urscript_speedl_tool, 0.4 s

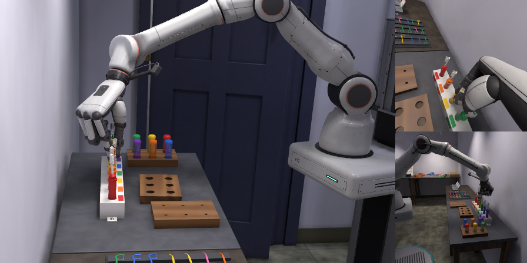R -205 463 1351, 16 98 -8, -61 4 -79, 0, tips 22 47 177, 25 69 177, 9 64 91, -14 60 81, -31 59 74. Base. Camera 588, 2 28 96, 100 -6 0

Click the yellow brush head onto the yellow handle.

speedl(in_tool([-0.002, -0.004, 0.026, 0.00, 0.00, 0.00]), a=5)
rq_move(255)
set_thumb([-0.005, -0.009, 0.005])
set_index([0.001, -0.012, -0.003])
set_middle([0.000, 0.000, 0.000])
set_ring([0.000, 0.003, -0.002])
set_little([0.000, 0.000, 0.000])
set_base([0.000, 0.000, 0.000])
